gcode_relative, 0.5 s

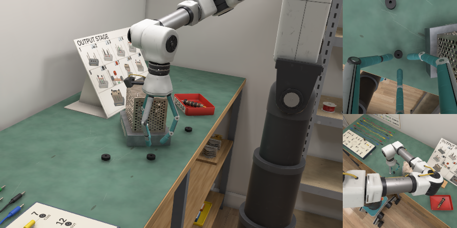R 359 -111 63, 0 -1 -100, -14 -99 1, 39, tips 0 -26 199, 22 13 200, -22 13 200. Base. Camera 8 906 560, 27 -89 -36, -94 -32 9

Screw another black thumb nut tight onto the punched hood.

G91 G1 X0.4 Y3.7 Z-8.6 A0.0 B0.1 C1.1 S38.3
